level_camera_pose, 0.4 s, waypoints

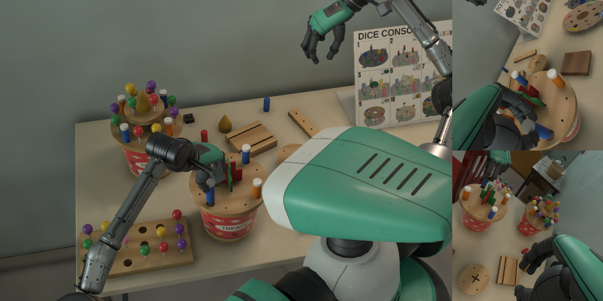R 231 769 1029, 1 100 0, -98 1 -21, 22, tips 15 28 125, 24 65 126, 7 65 126, -10 40 66, -22 40 59. L -39 892 729, 0 100 0, -57 0 -82, 12, tips 15 -33 124, 24 -60 125, 6 -61 125, -10 -42 57, -22 -42 51. Base. Camera 1126, 0 73 68, 100 0 0
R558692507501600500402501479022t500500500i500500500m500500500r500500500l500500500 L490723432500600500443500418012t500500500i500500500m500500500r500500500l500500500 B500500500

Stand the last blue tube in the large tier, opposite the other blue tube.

Rl501500500 L490724432501600501443501418000t502487496i498506498m500506498l501501501
